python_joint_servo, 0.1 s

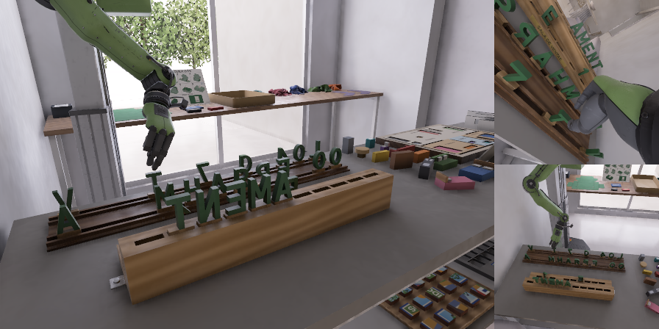R joints -52 49 102 -76 103, 60 -526 98, -40 -12 -91, 20 -98 4, 15, tips 15 26 125, 15 68 125, 6 44 74, -10 40 66. Torso joints 885. Base. Camera 49 -1249 321, 30 90 -32, 94 -33 -3
arm.servo_j([-0.910, 0.861, 1.784, -1.335, 1.803])
arm.gripper.move(0.015)
arm.move_thumb(0.015, 0.026, 0.125)
arm.move_index(0.015, 0.068, 0.125)
arm.move_middle(0.006, 0.044, 0.074)
arm.move_ring(-0.010, 0.040, 0.066)
torso.move(0.885)
base.move(0.000, 0.000, 0.000)

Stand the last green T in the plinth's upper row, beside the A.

arm.servo_j([-0.855, 0.806, 1.719, -1.307, 1.745])
arm.move_index(0.015, 0.067, 0.125)
